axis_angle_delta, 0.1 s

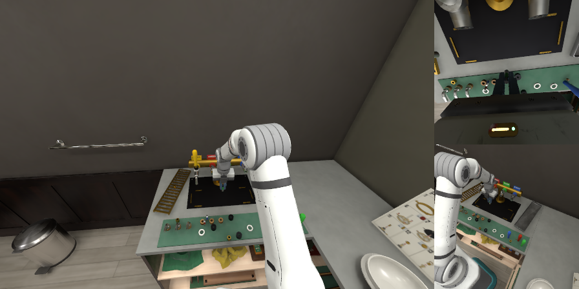R 576 204 172, 0 0 -100, 18 -98 0, 8. Base. Camera 12 162 806, 84 11 -53, 13 -99 0

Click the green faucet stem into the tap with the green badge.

position: 4.4 -0.8 3.9; rotation: -0.01 0.02 1.00 0.5; gripper: 0.0
base: 0.0 0.0 0.0
